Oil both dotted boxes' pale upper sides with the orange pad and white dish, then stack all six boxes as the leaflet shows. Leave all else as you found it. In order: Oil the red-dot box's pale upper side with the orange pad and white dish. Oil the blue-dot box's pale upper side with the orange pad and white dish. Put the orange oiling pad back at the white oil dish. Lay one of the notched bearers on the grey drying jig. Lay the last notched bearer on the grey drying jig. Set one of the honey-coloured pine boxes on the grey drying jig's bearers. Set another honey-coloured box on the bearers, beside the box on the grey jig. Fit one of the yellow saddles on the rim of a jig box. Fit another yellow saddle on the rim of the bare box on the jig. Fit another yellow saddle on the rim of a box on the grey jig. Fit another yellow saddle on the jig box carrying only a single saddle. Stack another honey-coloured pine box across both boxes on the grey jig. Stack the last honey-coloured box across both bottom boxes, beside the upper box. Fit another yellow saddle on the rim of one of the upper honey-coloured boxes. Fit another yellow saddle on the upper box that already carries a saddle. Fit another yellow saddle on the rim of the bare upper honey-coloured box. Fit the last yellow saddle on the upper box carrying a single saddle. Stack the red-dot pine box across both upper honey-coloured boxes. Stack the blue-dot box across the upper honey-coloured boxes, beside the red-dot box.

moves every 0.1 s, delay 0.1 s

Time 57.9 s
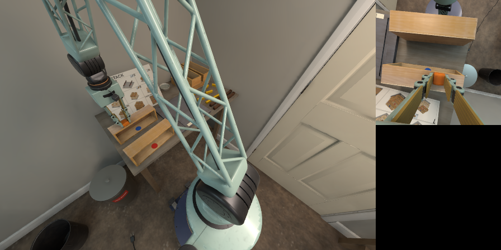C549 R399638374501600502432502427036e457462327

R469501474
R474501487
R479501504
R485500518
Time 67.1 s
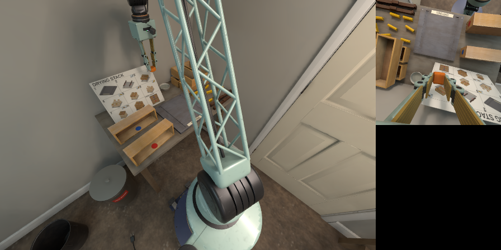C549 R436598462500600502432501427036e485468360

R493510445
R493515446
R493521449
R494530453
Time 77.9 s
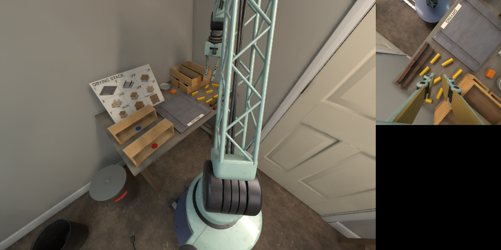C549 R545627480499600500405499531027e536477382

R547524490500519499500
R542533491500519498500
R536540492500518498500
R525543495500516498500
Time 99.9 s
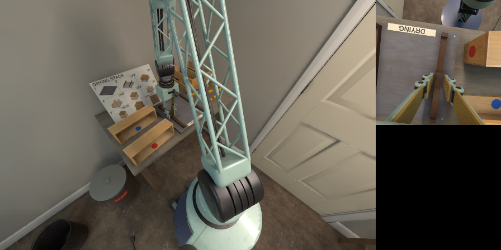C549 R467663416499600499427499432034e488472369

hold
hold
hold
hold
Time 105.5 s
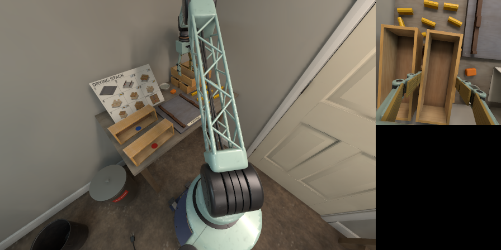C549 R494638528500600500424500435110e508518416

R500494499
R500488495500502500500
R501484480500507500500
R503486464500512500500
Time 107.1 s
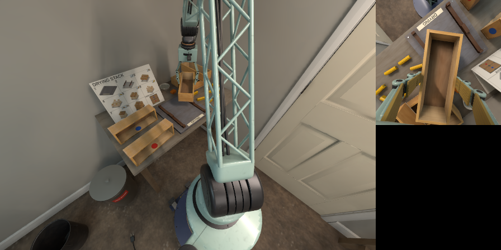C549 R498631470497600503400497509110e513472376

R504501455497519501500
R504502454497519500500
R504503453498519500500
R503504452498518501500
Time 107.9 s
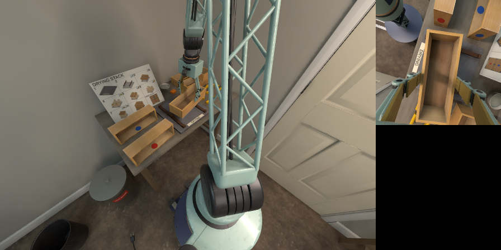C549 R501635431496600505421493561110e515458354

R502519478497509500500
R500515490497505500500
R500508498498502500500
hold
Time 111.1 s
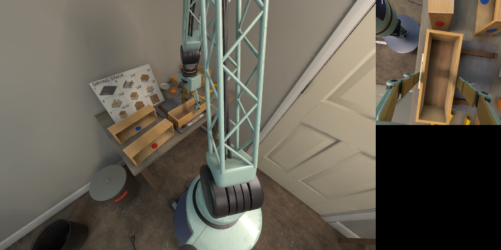C549 R501648421500600500432500573125e512462361

R500492500
R500483502500499500500
R502474513500494500500
R504471527500489500504
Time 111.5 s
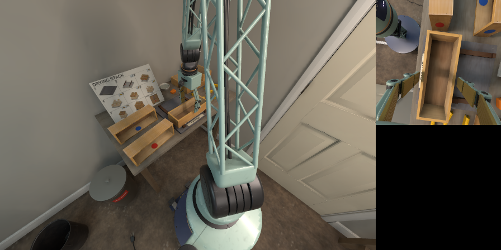C549 R501643421500600500431500572125e513460357

R505474541500485500500
R506479549501484500500
R507486554501483500500
R508490555502482500500
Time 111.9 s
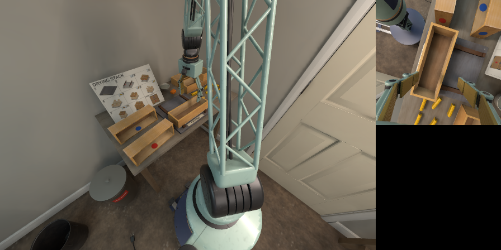C549 R503633438500600501417500556129e515462361

R508493556502481500500
R507494555503481500500
R507496554503481500500
R507496553503481499500
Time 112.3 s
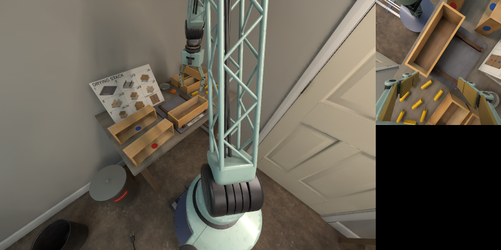C549 R506630458499600501406499535129e516467369

R508498553503481499500
R507498553504481500500
R507498553504481500500
R507499552503481500500
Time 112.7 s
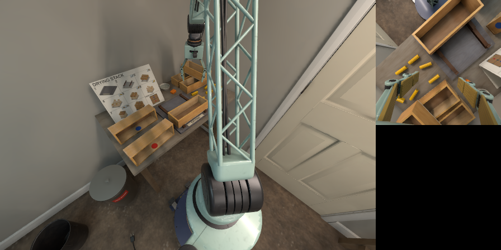C549 R509628480499600502400499508129e518476381

R507500552503481500500
R508501553503481500500
R507500554504481501500
R507501555504481501500
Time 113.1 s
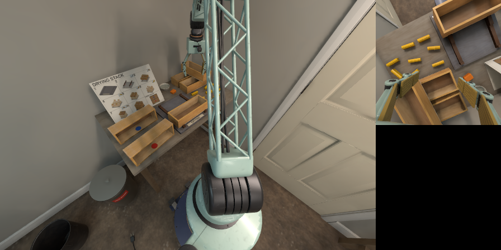C549 R512627501498600503402498480129e520488394

R507501556504481500500
R507501557504481500500
R508502557503482500500
R508503556503484500500
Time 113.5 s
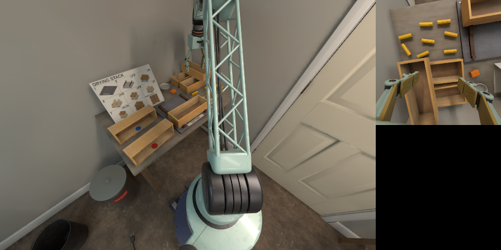C549 R516627527496600504413498451129e523510412

R506503552504486500500
R505502545504488500500
R505502533503491500500
R503503522502495500500
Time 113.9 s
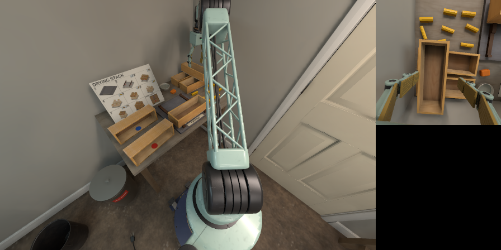C549 R518627544495600505423499436129e524528423

R501502510502498500500
hold
hold
hold
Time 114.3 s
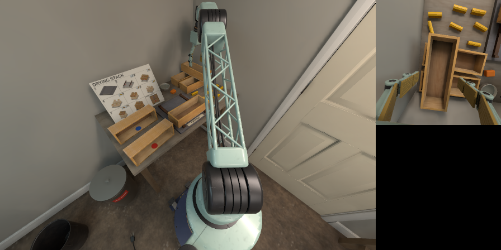C549 R519627550495600505426500432129e525537427

hold
R501507500
R500515500
R500525500
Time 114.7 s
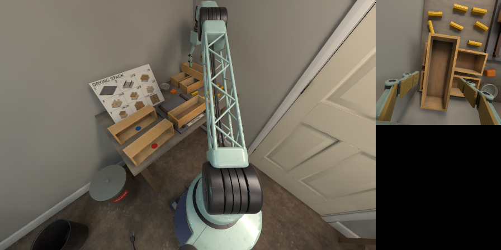C549 R519629550495600506426500432129e525536427

R500528500
R500523500
R500515500
R500506499
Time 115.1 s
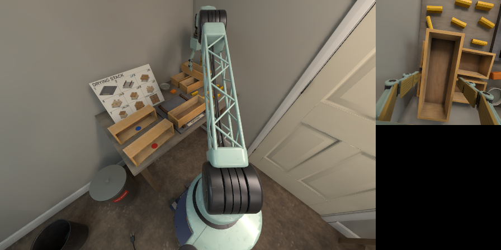C549 R519639550495600506426500432129e525539428

R500503500
hold
R500500500500500500472
hold
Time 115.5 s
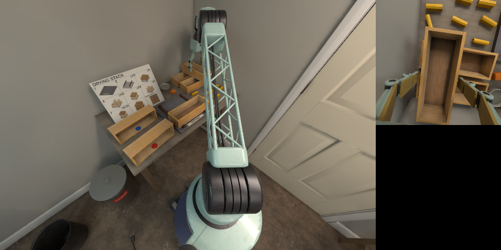C549 R519640550495600506426500432129e525538428

hold
hold
hold
hold
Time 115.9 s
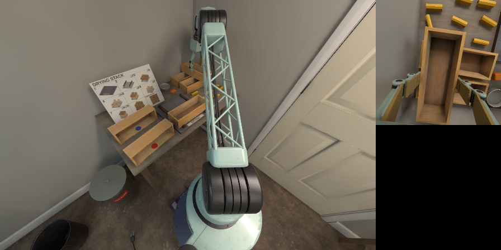C549 R519640550495600506426500432110e525538428

hold
hold
R500492499500501500500
R498485496500503500500
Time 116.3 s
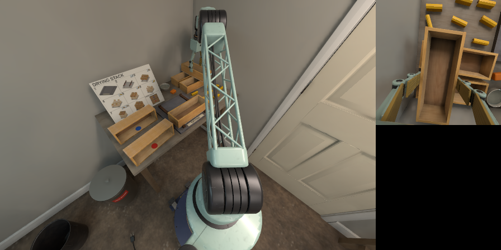C549 R519640550495600506426500432110e525538428

R492479483500507500500
R486480470500511500500
R481483458500515499500
R479487453500518499500
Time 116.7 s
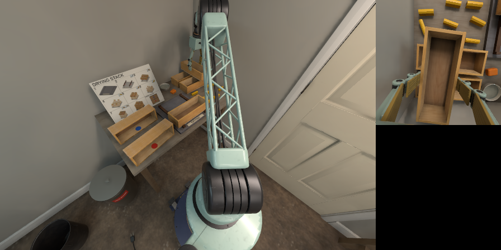C549 R515633541495600508418501442110e522518418

R478492451498519499500
R479494452497519499500
R479496454496519499500
R480497454497519499500
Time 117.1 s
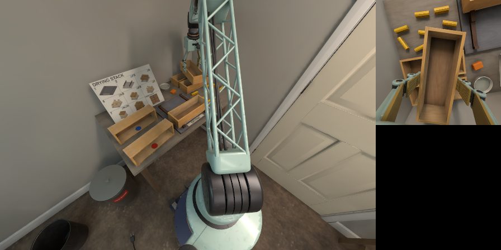C549 R506630522499599510405502468110e515499403

R480498455497519500500
R481498456497519500500
R481499458497519500500
R480499458498519499500
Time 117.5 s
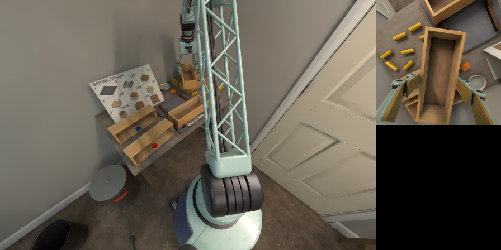C549 R498630503502600509400502496110e510487392

R481500457498519499500
R480500457498519499500
R481501458497519500500
R480503457497519500500
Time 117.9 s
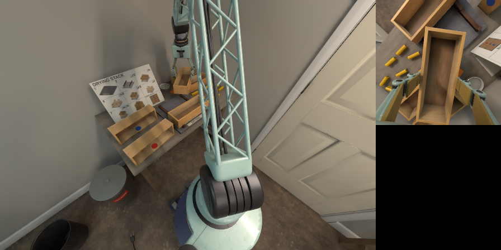C549 R491630488505599509402503521110e505480384

R480504456498519500500
R479506454498519499500
R479509454498519499500
R479515454498519500500
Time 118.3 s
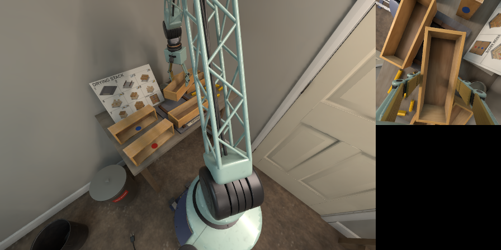C549 R482632470508599506412504548110e500474375

R482521458498518500500
R485525466498515500500
R490524479498511500500
R496519490498507500500
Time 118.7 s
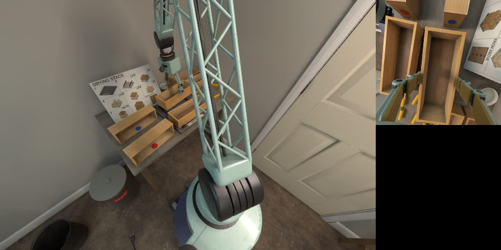C549 R474640452510599504428505569110e494472371

R499510497
R500503500499501501500
hold
hold
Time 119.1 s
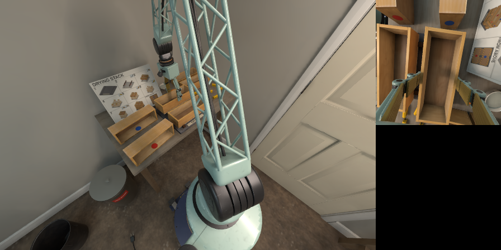C549 R473646450510599501432506573110e492475374

hold
hold
hold
R500503500
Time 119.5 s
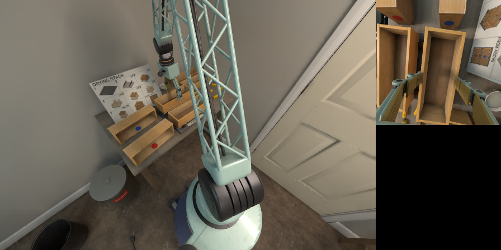C549 R473646450510600501432506573110e492474373

R500507500
R500508500500500499500
R499505500
R499502501
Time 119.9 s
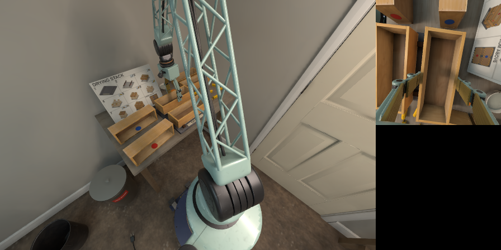C549 R473648450511599501432506573110e491476375

R499501502501500501500
R500501500502500502500
R501502498503500503500
R502503498503500503500
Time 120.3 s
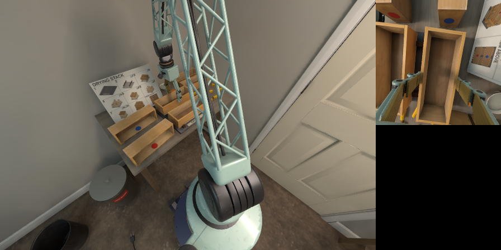C549 R473649450509600503432504573110e492475374

R502503499
R500502500500500500500
R500500500
hold
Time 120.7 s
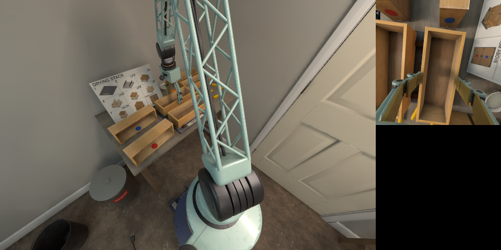C549 R473650450506600505432500573110e493475374

hold
R500501500500500500515
hold
hold
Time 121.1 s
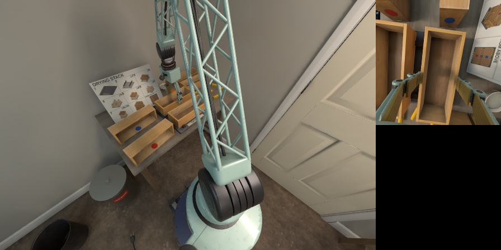C549 R473650450506600505432500573110e493475374

hold
hold
hold
hold
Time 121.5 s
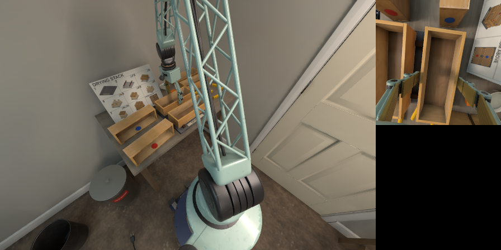C549 R473651450506600505432500573125e493475374

hold
R500493499
R500484499
R503475501500501500500
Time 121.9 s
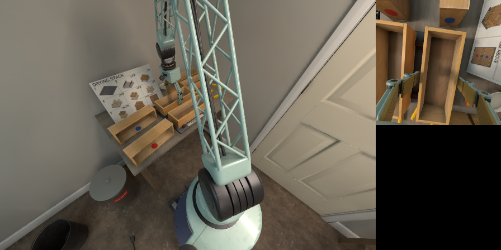C549 R473649449506600505432500573125e493473372

R509473505500503500460
R525476510499505501460
R539483516499506501460
R548490520498507502460
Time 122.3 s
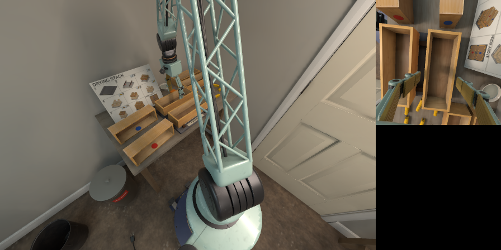C549 R478639451506600505435500576114e498470369

R549494521499508501460
R551498522499509501460
R550501521499508501461
R550506521499508501500
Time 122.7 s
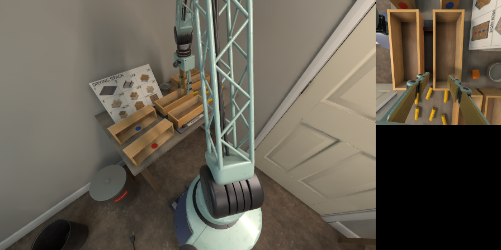C549 R498636460503600503444500583056e510470373

R548511520500508500500
R545520519500509500500
R540528517500508500500
R529535512500507500500
